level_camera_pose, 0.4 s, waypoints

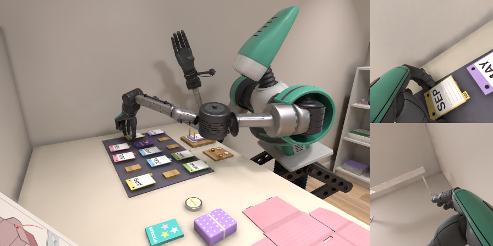R 1 -31 942, -15 -39 -91, -26 -87 42, 96, tips 15 -12 123, 21 106 124, 4 106 125, -13 107 122, -28 104 102. L -245 346 895, -2 100 1, 57 2 -82, 62, tips 15 -8 125, 24 -85 126, 6 -85 125, -10 -40 65, -21 -40 59. Base. Camera 362, 0 31 95, 100 1 0
R500492486485461409474413542096t500500500i500500500m500500500r500500500l500500500 L439586474498600501557502418062t500500500i500500500m500500500r500500500l500500500 B500500500

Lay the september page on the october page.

L439586474498600501557502418050t500492500i500504500m500505500r500499499l500500499
